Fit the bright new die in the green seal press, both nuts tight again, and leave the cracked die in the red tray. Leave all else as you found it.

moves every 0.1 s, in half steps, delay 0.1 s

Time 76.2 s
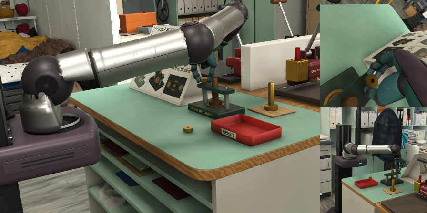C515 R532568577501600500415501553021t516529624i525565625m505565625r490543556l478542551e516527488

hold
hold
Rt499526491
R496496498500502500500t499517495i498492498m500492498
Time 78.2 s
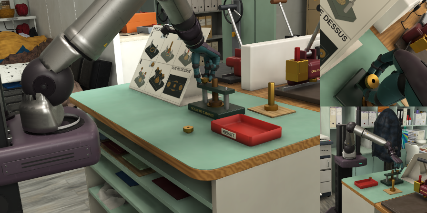C515 R531568577498600499575502566031t515524624i524570625m506570625r490541562l479539557e494480478

R503496499500648496500r500500502l500500502
R501496498500650496500e479536628
R496498498497640496500r500499501
R495500497497602496500r500499501
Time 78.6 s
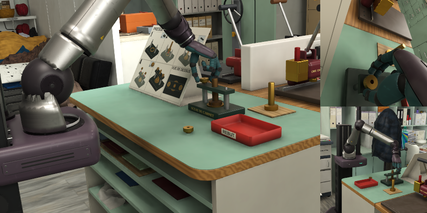C515 R532568577499600501600501496032t515524624i524570625m506570625r490541565l478539560e487479496

hold
hold
hold
R497498496499504502500
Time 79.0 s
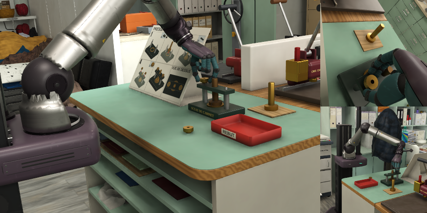C515 R532568577501600501589500454032t515524624i524570625m506570625r490540566l478539560e486484507

hold
hold
hold
R499498497500498500500t500505500i500496500m500495500
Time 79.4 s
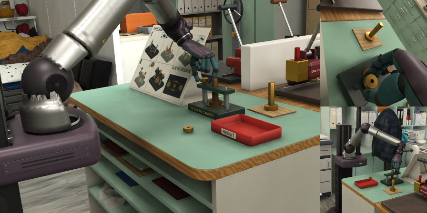C515 R532568577500600500588500453032t515524624i524570625m506570625r490540566l478539560e486484507

R501498498500494500500
R501498498500484500500t500505500
R501498498500468500500t500501500i500501500m499500500
R499498497500436500500t501511497i500497499m500496498r500500499l501500499e504472446
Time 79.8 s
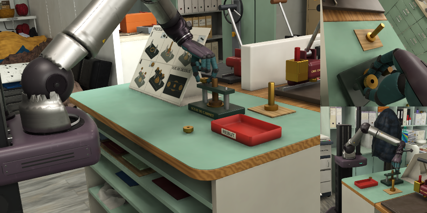C515 R532568577500600500590500456025t515526625i524567625m506566625r490540566l478539560e486484507

R499498497502402501500t502521494i499492498m500491497r500500497l501500497
R500498496502376501500t502527490i498488497m500487495
R499498497503362499500r500500497l501500497e522472384
R499498497501356498500t501527490i499490497r500500497l501501497
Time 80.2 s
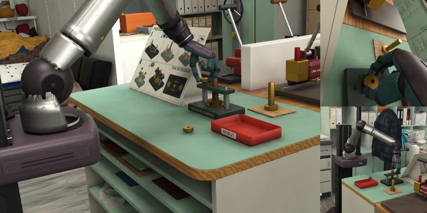C515 R532568577499600500600501504022t516528624i523565625m506565625r490540563l479539557e487479497

R497500496501356498500e568530371
R499498497503360499500i499489497r500500497l500500498
R499498497504368500500m500488495r500500497l500500498e606606376
R501496498504374500500
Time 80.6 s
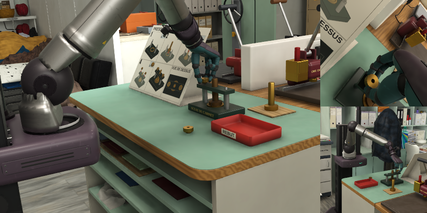C515 R532568577499600498571502571021t516529624i524565625m506565625r490540560l479539554e494480479

R501496498504378500500e607666419
R501496498504376502500r500501498l500501498
R501496498504370502500
R501498498504362502500e559662538
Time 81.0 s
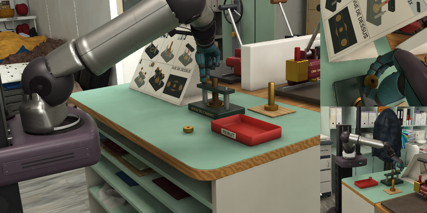C515 R532568577500600498514502599021t516529624i524565625m506565625r491541557l479540552e510502465

R500498500504356502500r499501499l500501499
R498498499503354504500
R498498499501352503500e498572648
R496498498501364503500
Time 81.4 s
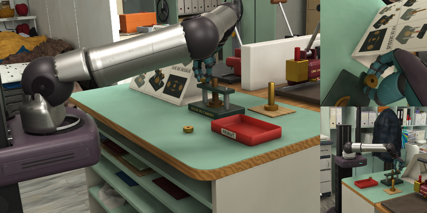C515 R532568577501600499444502583021t517529624i524565625m506565625r490542556l478541551e517523472

R496498500500402504500
R496498498500444504500
Rt499525490r500501500
R496498498
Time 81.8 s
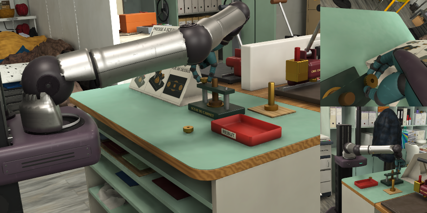C515 R532568577500600500411500546021t517529624i524565625m506565625r490542556l478541551e516528491

hold
hold
R496494498500508500500t500517495i498493498m500492497
R496492498500520500500t500504499i500498499m500498499
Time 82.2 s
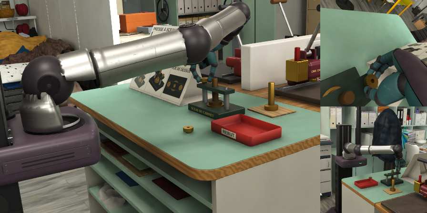C515 R532568577500600500410500544021t516529624i524565625m506565625r490543556l478541551e515528493

R498492499501558498500t500499500i500502500m500502500
R498492499501596498500t500497500i500504500m500504500e518478386
R499494497501626498500i500504500e514464362
R497496496502638501500m500502500
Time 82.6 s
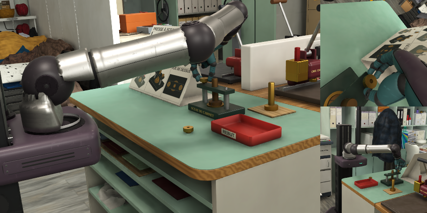C515 R532567577501600499428502569028t515525624i524568625m506568625r490543556l478541551e517527485

R497498496504640502500
R497498496504638500500t500499500r500499502l500499501e464380415
R495498496504632500500
R495500496504626500500l500500501
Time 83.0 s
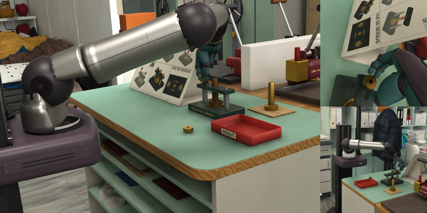C515 R532567577500600498492502600030t515524624i524569625m506569625r490542557l478541551e515515466

R497500496503622499500r500500503l500500502e408334537
R496502498503620499500r500500504l501499505e385334579
R499498497503622499500i499500500m500501500
R501494498504630497500r500500503l500500503
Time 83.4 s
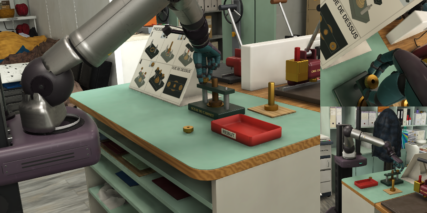C515 R531568577499600498554502584030t515524624i524570625m506569625r490541561l478540555e503490469

R504490497502638496500l500500502
R504492497502644496500r500500502
R504492497500648496500e454504625
R503496499500650496500r500499502l501500501e477534624
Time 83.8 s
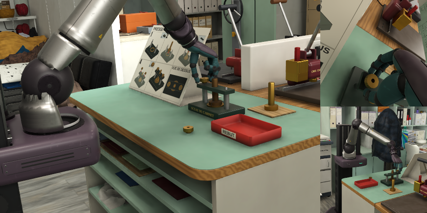C515 R532568577498600500596502529031t515524624i523570625m507570625r490541564l478539558e487476487

R499498497497644496500
R496500498497610496500l500500501
Rr500500501
hold
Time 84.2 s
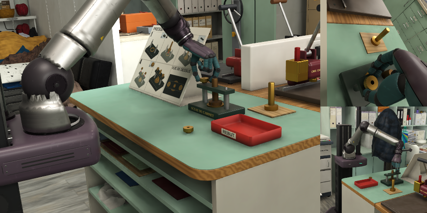C515 R532568577500600501592501460032t515523624i523570625m507570625r490541565l479539559e484481504

R495498496498512499500
Rl501500501
hold
hold
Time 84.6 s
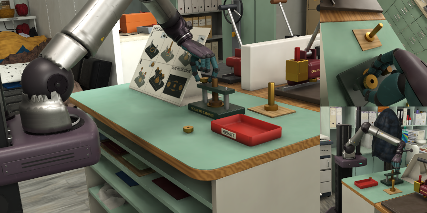C515 R532568577500600500588500453031t515524624i523570625m507570625r490541566l479539559e484483508

R499500497500498500500t500504500i500497500m500496500
R501500498500494500500t500505500
R499498497500484500500i500497500m500496500
R499498497500470500500t500499500i500497500m500496500
R499498497500436500500i500497500m500501500e506472447
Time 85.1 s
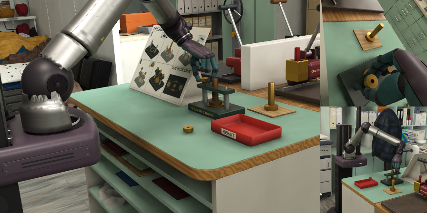C515 R532568577500600500589500455026t515526624i523567625m506567625r490541566l479539560e484482508

R501498498502400501500t499501500i500501500m500501500
R499498497502374501500t500512497i500498499m500496498r500500499l500500499
R497498496500362500500t501522494i499492498m499490497r500500497l500500497e521470385
R498498495500360500500t502529490i499488496m499487495
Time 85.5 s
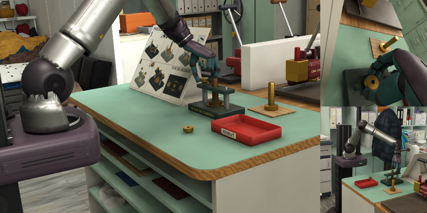C515 R532568577499600500600501495026t516526625i524566625m506566625r490541566l479539560e484477498

R497498496500362500500t501526491i498490497r500500497l501500497
R499498497502368501500i498489497m500487495r500500497l501501498e581552380
R499496497503374499500t500525491l501501498e606594379
R501496498504378500500r500500497l500500498
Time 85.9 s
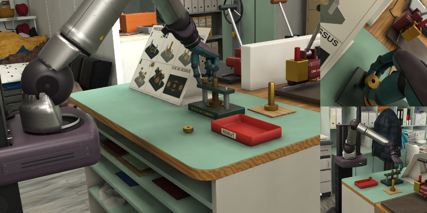C515 R532568577499600498578502563021t517529624i523565625m505565625r490541562l479540556e491478481

R502494496504380500500l500500498e618662404
R502494496504378500500r500501497l500500498
R502496496504372502500
R501496498504364502500r500501498l500501498e570672521
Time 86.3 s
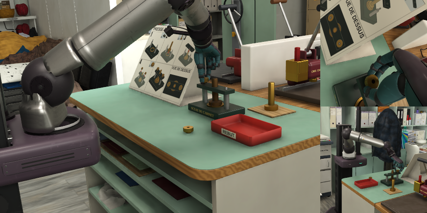C515 R532568577500600498525502597021t517529624i523564625m506565625r490541559l479540553e508498466

R501496498503358504500
R501496498503354504500t499526490m500488495r499501498
R500496500503352504500
R498496499503358504500e486550660
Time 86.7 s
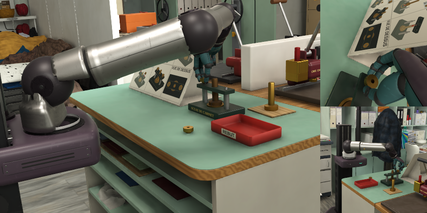C515 R532568577501600498456502590021t518529624i523565625m506565625r490542557l479541552e517521471

R498496499502394505500t497525491r500501499l500501499
R496496498500436504500
hold
hold
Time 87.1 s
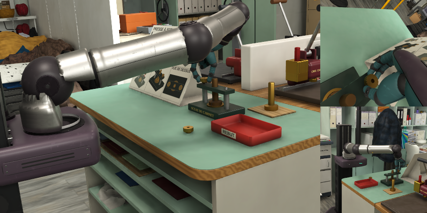C515 R532568577500600500412500548021t518529624i523565625m506565625r490543556l478542551e516527490

hold
hold
R498494499500506500500t498519494i499491497m500490496
R497490501500520500500t499506498i500497499m500497499
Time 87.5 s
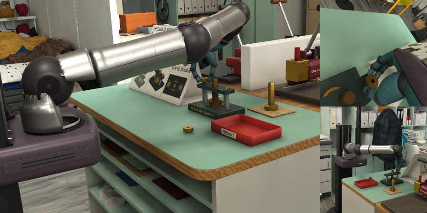C515 R532568577500600500410500544021t517529624i523565625m506565625r490543556l478542551e515527492

R498490499500558500500t500499500i500501500m500501500
R498492499500596500500t500497500i500504500m500503500e519482389
R498492499500626500500t500497500i499504500m500504500e512462361
R497496496502640501500e498436363
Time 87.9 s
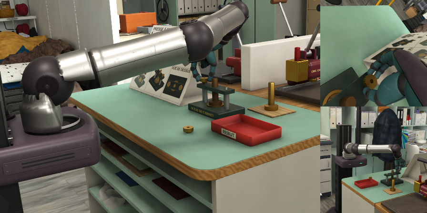C515 R532567577501600499422501563026t516526624i524567625m506567625r490543556l478542551e517525485

R495496496502644501500t500498500i500501500m500501500e480406386
R495500496504642502500t499499500r500499502l500499501
R495500497504636500500r500498506l501498505
R496502498504630500500t499500500r500499504l501497505e417332506
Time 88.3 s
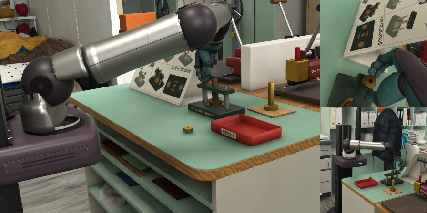C515 R532567577500600498484502599031t517524624i524569625m506569625r490543556l478542551e515513466

R496502498503626499500t499500500r500499507l501498506
R497500496503622499500m500501500l500500503e385344579
R499496497503624499500r500499505l500500503
R502494496504632497500r500500502e395406613
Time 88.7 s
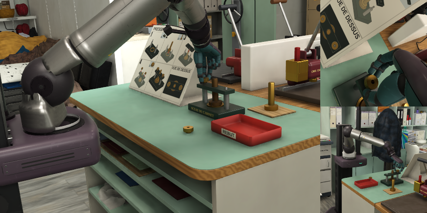C515 R532568577499600498549502587031t515524624i524569625m506569625r490541564l479539557e501488470

R504492497502640496500
R504494497502646496500l500500501
R503494499500648496500e461510625
R501496498500650496500
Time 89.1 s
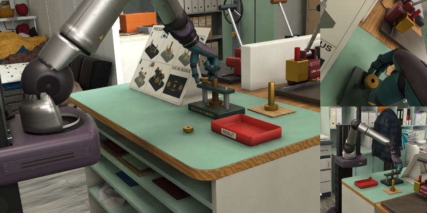C515 R532568577498600500594502534031t515524624i524569625m506570625r490540566l478539559e487476488

R496498498497640496500
R495500497497602496500
R493500496496560498500
hold
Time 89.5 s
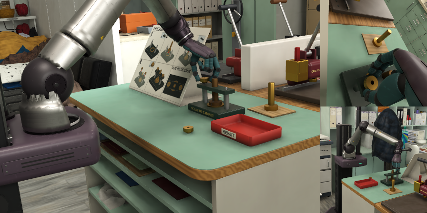C515 R532568577500600502593501463032t515523624i524569625m506570625r490540566l478539559e484481505

hold
hold
hold
R501498498500498500500t500505500i500496500m500495500
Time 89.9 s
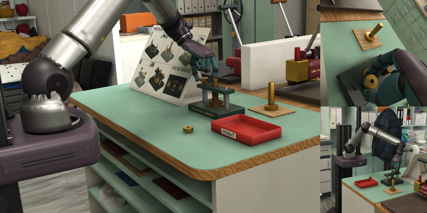C515 R532568577500600500588500453032t515523624i524569625m506570625r490540566l478539559e484483508

R501498498500494500500
R499498497500484500500t500505500i500496500e506498487
R499498497500470500500t500499500i500496500
R499498497500436500500t500501500i499500500m500499500
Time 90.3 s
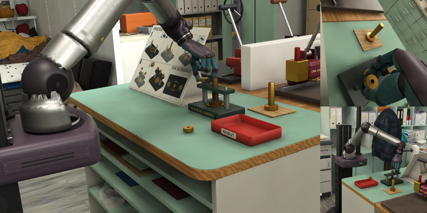C515 R532568577500600500589500455025t515526625i524566625m506566625r490540566l478539559e484482507

R499498497500402500500t500512497i499496499m500495498r500500499l501500499e506462420
R499498497500374500500t501523493i499492497m500491496r500500497l501500497
R497498496500362500500t502528490i499488496m500487495
R498498495502360501500r500500497l501500497e536490382
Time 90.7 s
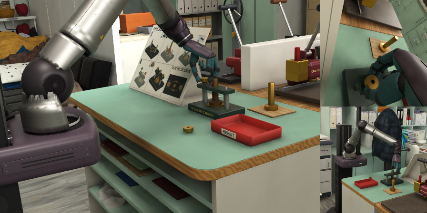C515 R532568577499600500600501495023t516527624i523565625m506565625r490540565l479539558e485478498

R497498496502362501500r500500497l501500498
R497498496503368499500t501526491i498489497m499487495l501500498e586558375
R499498497503374499500r500500497l500500498
R500496496504378500500l500500498e618632386
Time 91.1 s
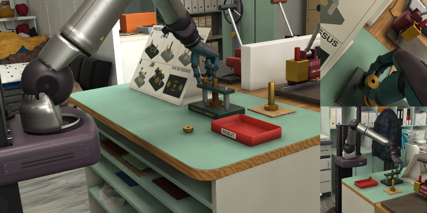C515 R532568577499600498578502563022t516529624i524564625m507566625r490540561l479539555e492478481

R502496496504380500500
R502496496504378502500t500525491r500501498l500501498
R504496497504370502500e588682479
R503496499504362502500
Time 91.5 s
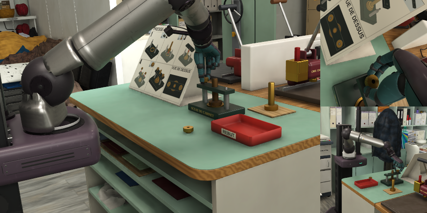C515 R532568577500600498526502597021t517529624i524564625m506565625r490540559l479540553e508498466

R503496499503356504500r499501498l500501499e547650568
R501496498503354504500
R501498498503354504500
R498498499503360504500t497526490i498488496r500502499
